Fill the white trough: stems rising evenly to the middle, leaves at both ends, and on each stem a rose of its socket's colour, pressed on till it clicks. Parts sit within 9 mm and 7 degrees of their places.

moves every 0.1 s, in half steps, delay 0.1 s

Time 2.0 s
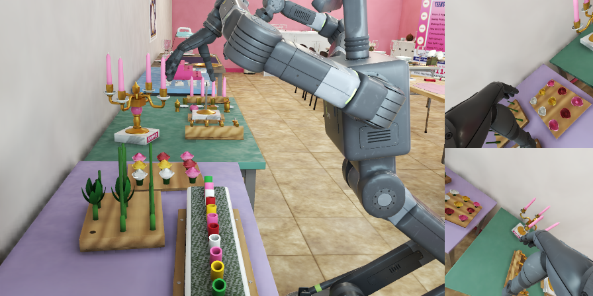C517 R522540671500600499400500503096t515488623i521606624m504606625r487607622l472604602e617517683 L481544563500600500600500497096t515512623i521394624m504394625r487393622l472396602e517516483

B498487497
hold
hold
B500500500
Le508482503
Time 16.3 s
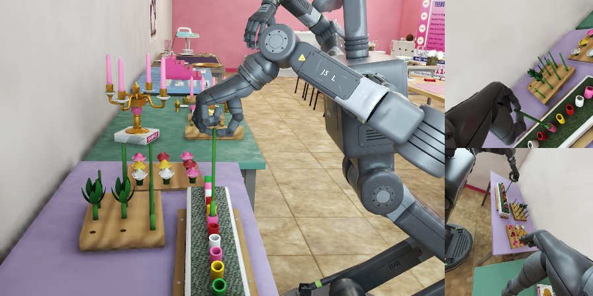C517 R538527645500600500447500415096t515488623i521606624m504606625r487607622l472604602e607520693 L498561462489599498599511488000t517466606i519447608m506456567r490459560l479460554e588548424

Lt500503500i500498500
Lt500504500i499497500
Lt500508500i499489500m500500502r500500502l500500502
Lt499509500i498487500l500501504
Lt500505500m500500502r500500502l500501504
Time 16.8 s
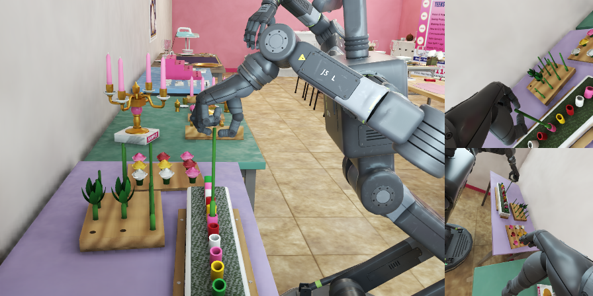C517 R538527645500600500447500415096t515488623i521606624m504606625r487607622l472604602e607520693 L498561462489599498599511488011t517473606i518438608m506456568r490459561l479460556e588548424

Lt500501500m500500505r500500502
Lt500499500r500500502
Lt500499500r500500502l500500501
Lr500500502
L500498500m500500501
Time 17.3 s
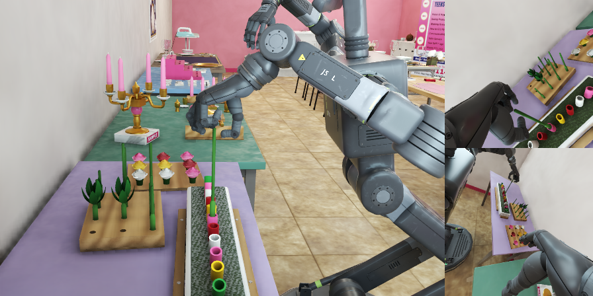C517 R538527645500600500447500415096t515488623i521606624m504606625r487607622l472604602e607520693 L498561462489599498599511488017t517476606i517431608m506457573r490459564l478461559e588548424

Lr500501501
L500496502r500501501
L500486502
L498470500
L493462505
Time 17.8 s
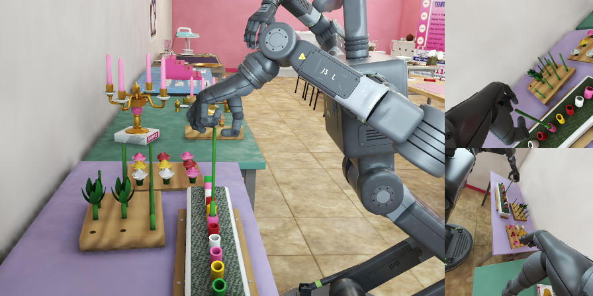C517 R538527645500600500447500415096t515488623i521606624m504606625r487607622l472604602e607520693 L498559463489599498599511488017t517475606i517431608m506457574r490460566l478461559e587548424

L488462515
L476472529500502500500
L460486543500504500500
L446500560500506500500
L436512570502508500500
